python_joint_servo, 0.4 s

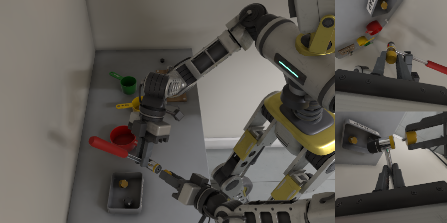R joints 53 9 -34 94 39 -96 33, 552 -24 217, 44 36 -82, -29 92 26, 11. L joints 104 37 -137 97 56 30 166, 503 33 184, 29 -92 -26, 71 2 70, 24. Torso joints 403. Base. Camera 749 478 991, -33 -59 -73, -88 48 0
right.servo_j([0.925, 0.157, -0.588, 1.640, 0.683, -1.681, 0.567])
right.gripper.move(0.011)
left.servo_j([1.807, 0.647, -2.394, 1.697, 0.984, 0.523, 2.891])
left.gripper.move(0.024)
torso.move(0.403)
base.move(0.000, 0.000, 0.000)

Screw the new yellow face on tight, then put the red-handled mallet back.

right.servo_j([0.925, 0.157, -0.587, 1.642, 0.683, -1.682, 0.567])
right.gripper.move(0.000)
left.servo_j([1.768, 0.628, -2.338, 1.681, 0.982, 0.478, 2.783])
left.gripper.move(0.000)
